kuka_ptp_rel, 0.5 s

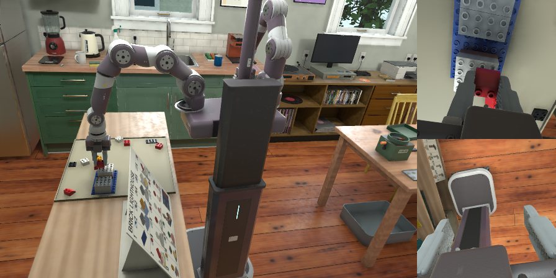R joints -4 -7 25 128 0 34 4, 303 -172 303, 0 0 -100, 0 -100 0, 94. L joints 95 48 22 93 0 17 80, 28 585 94, 0 1 -100, 10 100 1, 30. Torso joints 872. Base. Camera -1125 496 866, 82 -28 -50, -28 -96 8

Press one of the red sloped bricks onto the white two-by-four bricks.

R: PTP_REL {A1 0.09, A2 0.00, A3 0.01, A4 0.01, A5 0.03, A6 -0.02, A7 -0.12}
L: PTP_REL {A1 -0.02, A2 2.81, A3 0.45, A4 -1.97, A5 -0.03, A6 -1.15, A7 0.31}
L: GRIP(20.4)
